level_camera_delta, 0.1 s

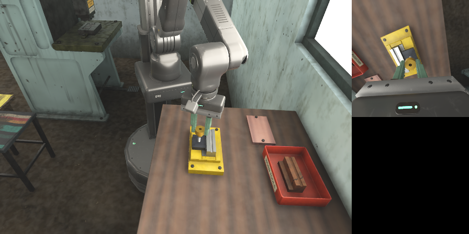R 75 473 504, 0 100 0, -94 0 35, 29. Camera 568, 0 65 76, 100 0 0

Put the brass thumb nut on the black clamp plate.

R500504500500499500471
